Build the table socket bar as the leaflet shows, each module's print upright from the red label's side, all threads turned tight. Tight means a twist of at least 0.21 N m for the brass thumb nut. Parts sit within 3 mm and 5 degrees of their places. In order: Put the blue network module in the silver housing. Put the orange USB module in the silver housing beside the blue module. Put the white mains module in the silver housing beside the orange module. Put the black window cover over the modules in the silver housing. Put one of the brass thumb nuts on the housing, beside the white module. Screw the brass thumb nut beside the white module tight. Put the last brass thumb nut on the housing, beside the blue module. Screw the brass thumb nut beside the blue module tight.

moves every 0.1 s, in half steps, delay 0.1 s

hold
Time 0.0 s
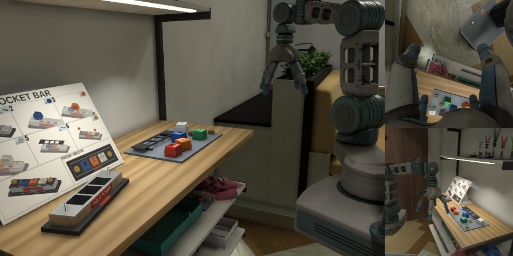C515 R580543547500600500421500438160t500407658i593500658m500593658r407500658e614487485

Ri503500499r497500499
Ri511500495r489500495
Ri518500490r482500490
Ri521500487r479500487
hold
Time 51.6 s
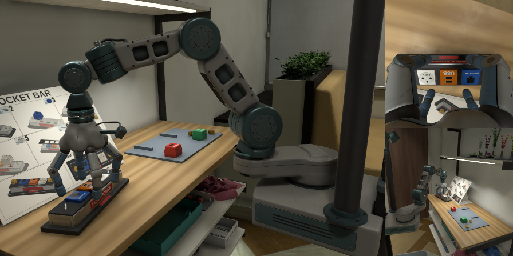C515 R433581432500600500416500445108t500436657i564500657m500564657r436500657e502498447

R513468528
R510484523
hold
hold
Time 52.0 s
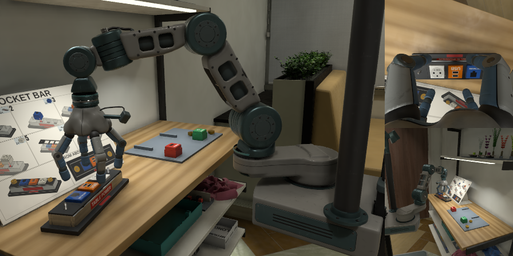C515 R435574437499600500416500445108t500436657i564500657m500564657r436500657e505496450

hold
R513496531500496500500t500507500i494500500m500494500r506500500
R530494565500490500500t500513500i487500500m500488500r512500500
R541492595500486500500t500513500m500488500r512500500e543478542
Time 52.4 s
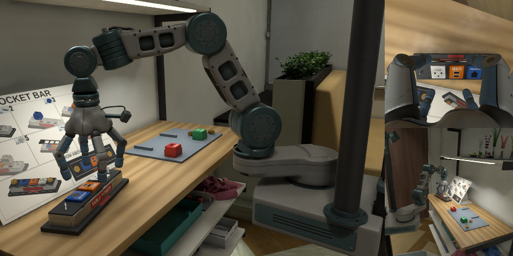C515 R436574438500600500417500444107t500437657i563500657m500563657r437500657e506495451

R547494607500482500500t500512500i488500500m500488500r512500500e546478548
R549496611501480498500t500512500i488500500m500488500r512500500e545480552
R551498615501478498500t500511500i488500500m500488500r512500500e544484554
R551498615500478500500t500511500i488500500m500488500r512500500e544488551
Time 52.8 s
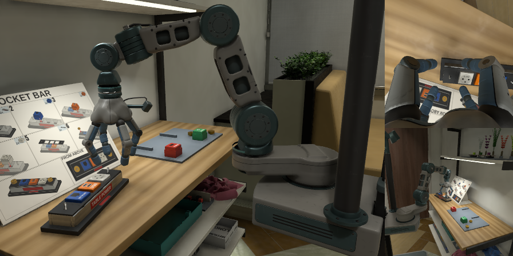C515 R446573460499600500424500434077t500453657i549500657m500549657r451500657e516490461

R550498613500476500500t500511500i488500500m500488500r512500500
R549498614501474498500t500511500i488500500m500488500r512500500
R549500614501474498500t500501500i498500500m500498500r502500500
R549500614501474498500t500505498i491500497m500491497r509500497
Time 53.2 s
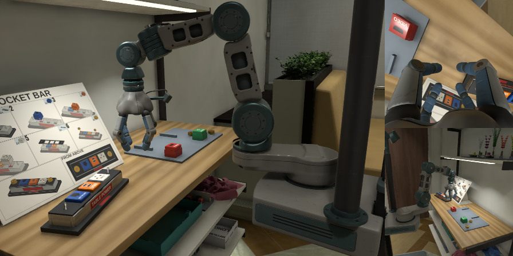C515 R456573484499600500438499422049t500467657i535500657m500535658r465500658e525488472

R552500614501472498500t500501500i498500499m500497499r503500499
R552500614501472498500t500507498i489500497m500489497r511500497
R550500613500472500500t500510497i485500495m500485495r516500495
R549500614500474500500t500501501i500500501m500500501r500500501
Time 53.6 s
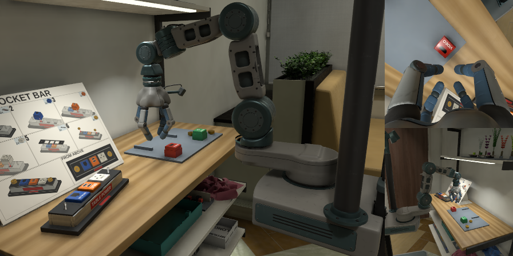C515 R467573509500600500454500411039t500471656i529500656m500529656r471500656e531487483

R549500614501474498500t500500501i501500501m500500501r500500501
R549500614501474498500t500503500i496500499m500495499r505500499
R550500613500474500500t500497501i504500502m500504502r495500502
R550502613502476501500m500505502r495500502
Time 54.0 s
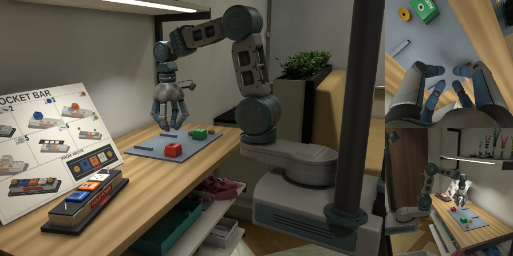C515 R478573533500600500473500404030t500475656i524500655m500524655r476500655e535488494

R550504613502478501500t500495502
R547508610500480500500
R545512606501482498500
R539514588503486500500
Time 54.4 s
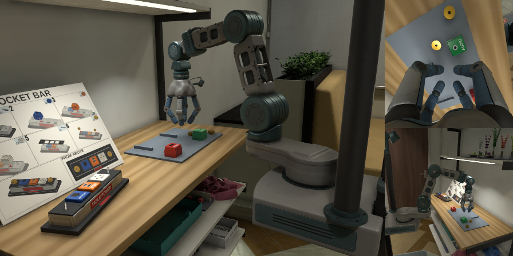C515 R488573557500600499489499401037t500472657i528500657m500528657r472500657e537490508

R528514564502490501500
R515508535
hold
hold
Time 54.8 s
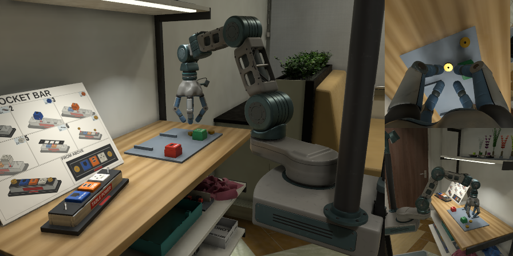C515 R495576571500600499497499400038t500471658i528500657m500528657r472500657e538493517

hold
R500522500
R498542499
R500552497
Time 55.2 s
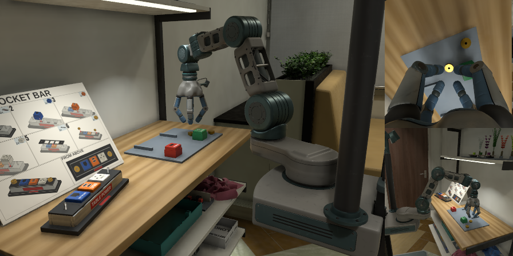C515 R495578571500600500497500400038t500471658i528500657m500528657r472500657e538493517

R500550500
R500542500
R500530500
R501516498
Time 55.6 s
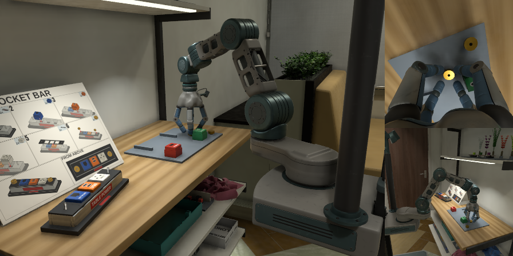C515 R494588571500600500497500400038t500471658i528500657m500528657r472500657e536495519

hold
hold
hold
Rt500505500i496500500m500496500r504500500
hold
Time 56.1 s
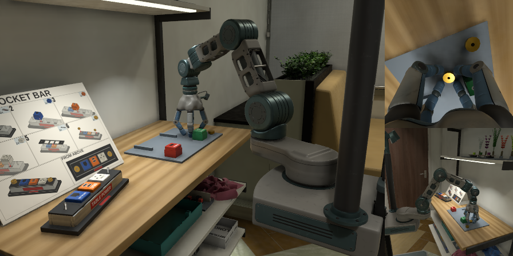C515 R495590571500600500497500400038t500472658i528500657m500528657r472500657e536495520

Rt500505500m500496500r505500500
Rt500505500i496500500m500496500r505500500
Ri496500500m500496500r504500500
Rm500496500r503500500
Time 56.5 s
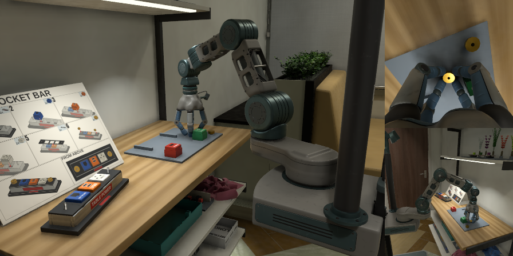C515 R495590571500600500497500400027t500478658i524500657m500524657r477500657e536495520

Rt500502499i498500499m500498499r502500499
Rt500506497i493500496m500492496r508500496
Rt500510495i487500493m500486493r514500493
hold
